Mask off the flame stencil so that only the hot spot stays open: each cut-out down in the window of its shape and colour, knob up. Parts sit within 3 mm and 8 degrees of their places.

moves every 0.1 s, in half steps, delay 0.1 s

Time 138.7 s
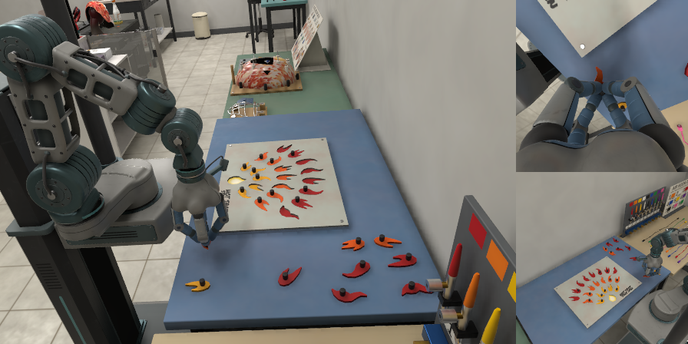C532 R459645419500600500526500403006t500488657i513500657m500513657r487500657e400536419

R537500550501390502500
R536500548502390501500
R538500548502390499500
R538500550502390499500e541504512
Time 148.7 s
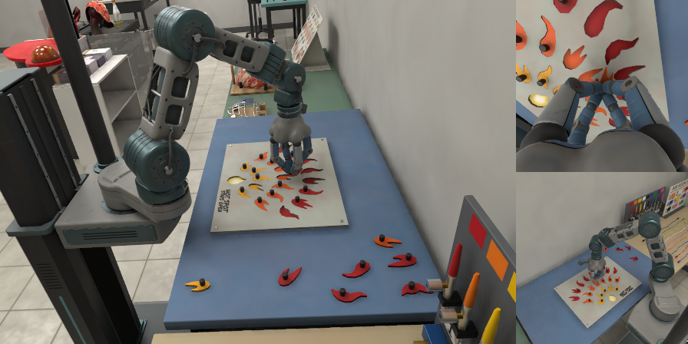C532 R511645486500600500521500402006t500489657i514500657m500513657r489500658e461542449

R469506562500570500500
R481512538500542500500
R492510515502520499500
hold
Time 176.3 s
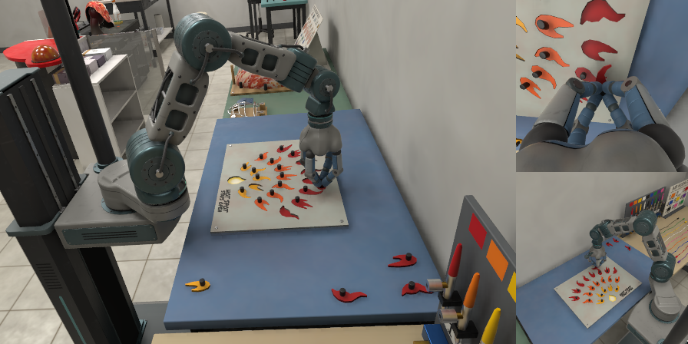C532 R529645468500600499570500429006t500489657i513500657m500514657r488500657e470546443

R476500618500610500500
R476500617500608500500
R479500612502602499500
R479500599502592499500
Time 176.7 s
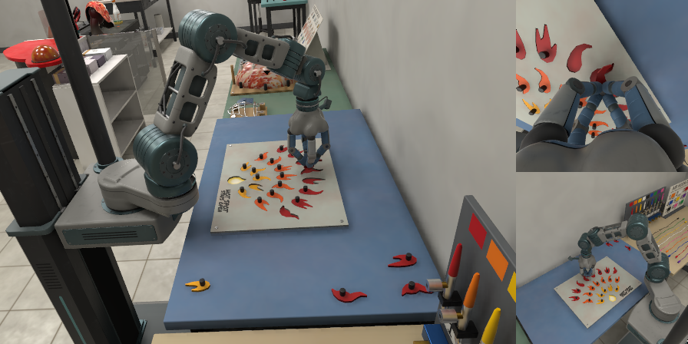C532 R524645494500600499497499400006t500489657i513500657m500514657r488500657e471546456

R486506570500568500500
R493512541500540500500
R497508518502518499500
R499502504502506499500
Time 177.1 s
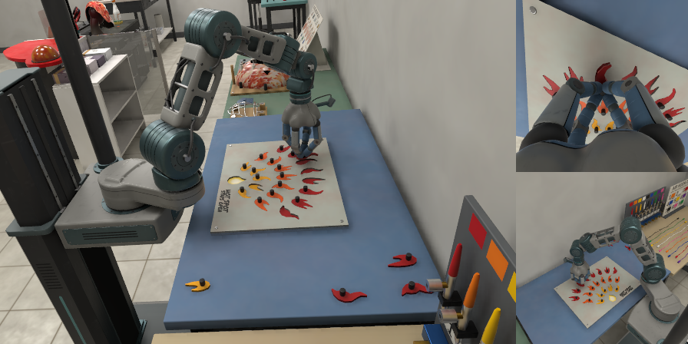C532 R521646507500600500456500410006t500489657i513500657m500514657r488500657e472547466

Ri486500492
hold
hold
R498510499
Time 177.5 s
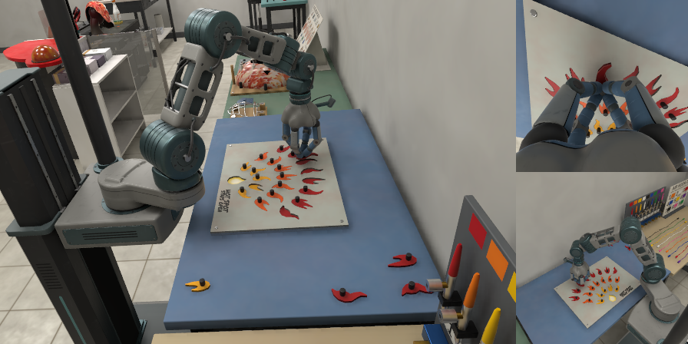C532 R521647508500600500455500411006t500489657i513500657m500514657r488500657e473547466

R497520497
R498520499
R499516498
R500512500
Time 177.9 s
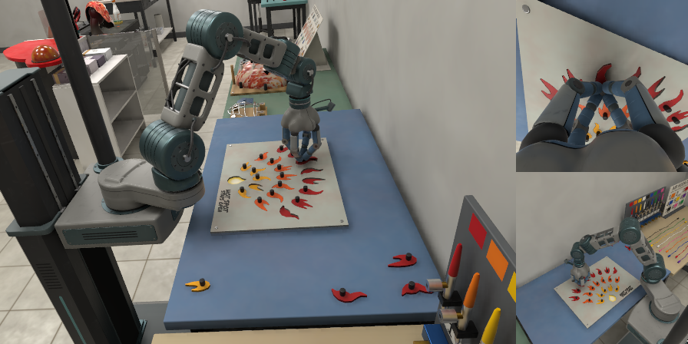C532 R521650507500600500455500411006t500489657i513500657m500514657r488500657e473548467

R500510500
hold
hold
hold
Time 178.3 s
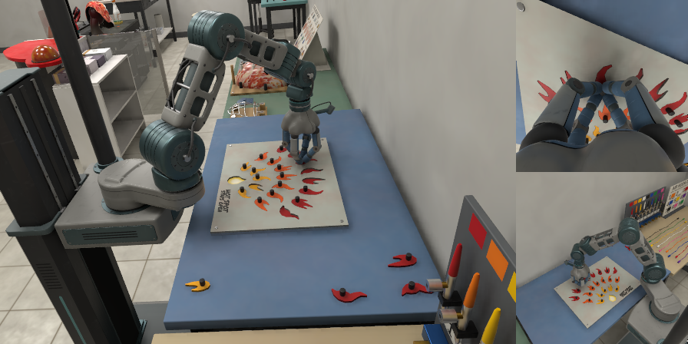C532 R521652507500600500455500411006t500489657i513500657m500514657r488500657e474549467

Rt500505497i493500496m500491495r508500495
Rt500499500i501500500m500501500r501500500
Rt500498500i502500500m500502500r498500500
Rt500496500i504500500m500504500r496500500
Rt500492500i507500500m500506500r493500500
Rm500506500r493500500
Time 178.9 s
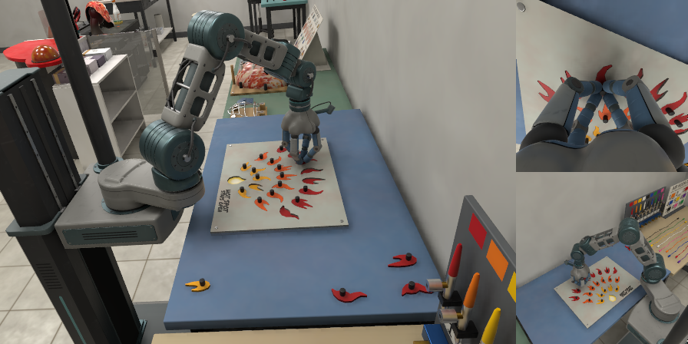C532 R521652507500600500455500411011t500486658i516500657m500516657r486500658e474549467

Ri503500500m500502500r496500500
Rt500499500
R500490500i499500500
R500474500
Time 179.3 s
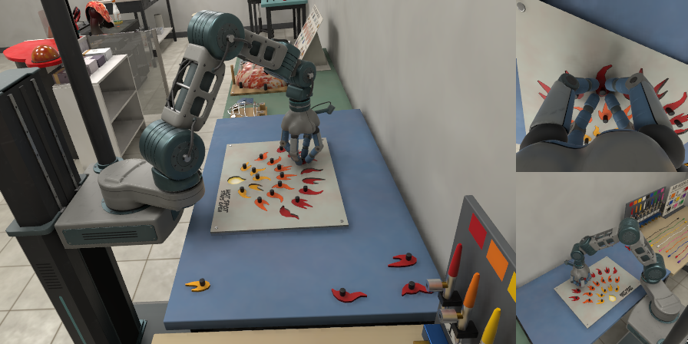C532 R521652507500600500455500411022t500480658i521500657m500521657r480500658e474549467

R503468489500494500500
R512474470500480500500
R525484441499462498500
R540492410499442496500
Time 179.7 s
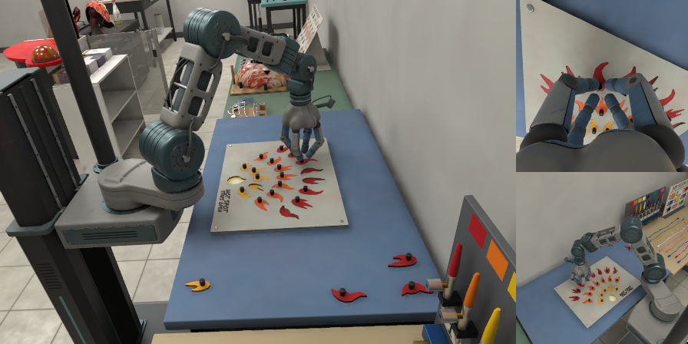C532 R522646504500600500461500408021t500480658i520500657m500520657r480500658e472547464

R547498390499430496500
R549500385497424497500
R549500385497424497500e509512442
R550500387497424497500
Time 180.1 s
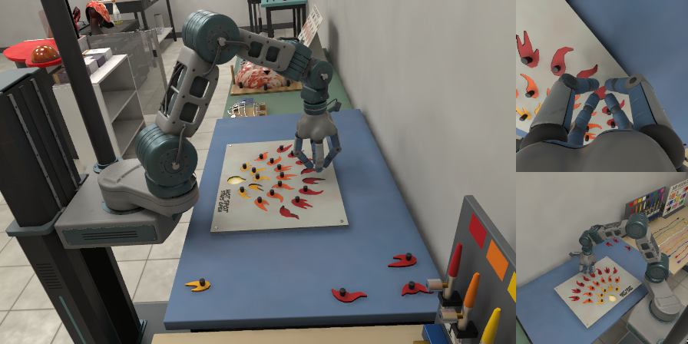C532 R532645483503600500508500400021t500480658i520500657m500520657r480500658e473546453

R549500385497424497500
R550500387495424495500
R550500387495424495500
R549500385495424495500
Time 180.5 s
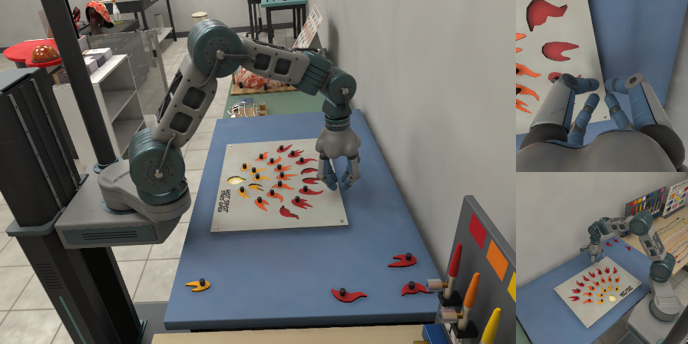C532 R542645458505600500560497420021t500480658i520500657m500520657r480500658e476549441

R549500385495424495500
R548500387495424495500
R548500387493424496500
R550500387493424496500
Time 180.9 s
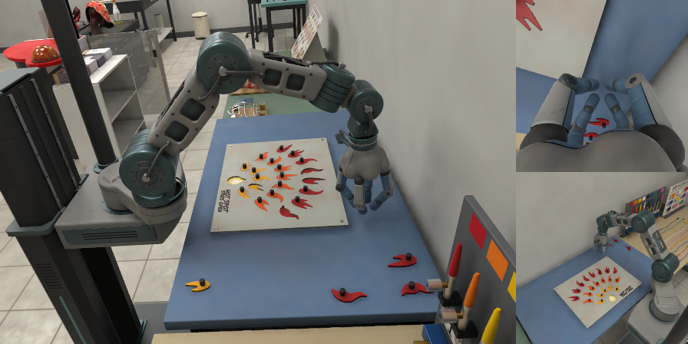C532 R553645434508600500593492465021t500480658i520500657m500520657r480500658e480554431

R549504391493428496500
R544510397492432494500e529550448
R536514418493444496500
R524516444493462498500
